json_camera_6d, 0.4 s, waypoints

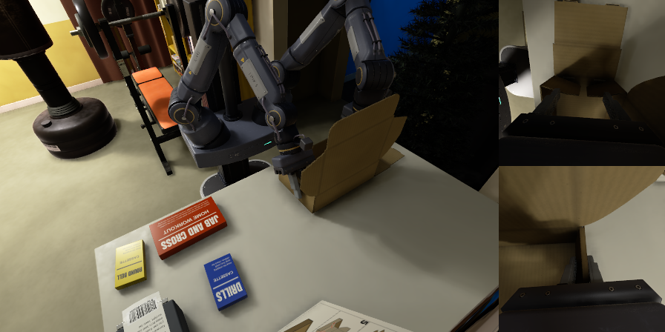R 150 75 732, 28 94 18, -86 34 -39, 20. L 324 -66 792, 7 71 70, 51 58 -64, 82. Base. Camera 611, -9 -72 -69
{"right": {"position": [0.150, 0.075, 0.732], "rotation": [0.425, 0.049, -0.904, -0.859, 0.336, -0.385], "gripper": 0.020}, "left": {"position": [0.324, -0.066, 0.792], "rotation": [0.860, -0.397, 0.319, 0.505, 0.581, -0.638], "gripper": 0.082}, "base": [0.000, 0.000, 0.000]}

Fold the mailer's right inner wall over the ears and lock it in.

{"right": {"position": [0.149, 0.078, 0.733], "rotation": [0.425, 0.056, -0.903, -0.863, 0.327, -0.385], "gripper": 0.013}, "left": {"position": [0.328, -0.057, 0.805], "rotation": [0.862, -0.400, 0.312, 0.502, 0.588, -0.634], "gripper": 0.084}, "base": [0.000, 0.000, 0.001]}
